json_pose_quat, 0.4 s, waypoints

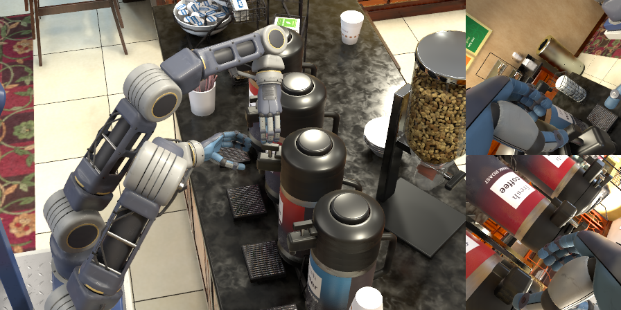R 616 236 359, 90 -35 -27, 37 93 1, 53, tips 13 7 104, 18 72 105, 3 72 105, -10 73 102. L 667 215 444, -3 -23 -97, 16 96 -23, 32, tips 13 -17 104, 18 -62 105, 3 -62 105, -10 -62 102. Camera 367 -1019 1614, 13 70 -70, 98 -19 -2
{"right": {"position": [0.616, 0.236, 0.359], "rotation": [0.594, 0.151, 0.782, -0.110], "gripper": 0.053, "thumb": [0.013, 0.007, 0.104], "index": [0.018, 0.072, 0.105], "middle": [0.003, 0.072, 0.105], "ring": [-0.010, 0.073, 0.102]}, "left": {"position": [0.667, 0.215, 0.444], "rotation": [0.005, -0.081, -0.990, 0.114], "gripper": 0.032, "thumb": [0.013, -0.017, 0.104], "index": [0.018, -0.062, 0.105], "middle": [0.003, -0.062, 0.105], "ring": [-0.010, -0.062, 0.102]}}

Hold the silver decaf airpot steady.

{"right": {"position": [0.619, 0.235, 0.357], "rotation": [0.597, 0.148, 0.780, -0.111], "thumb": [0.013, 0.006, 0.104]}, "left": {"position": [0.669, 0.215, 0.439], "rotation": [0.010, -0.097, -0.988, 0.121], "thumb": [0.013, -0.016, 0.104], "middle": [0.003, -0.061, 0.104]}}
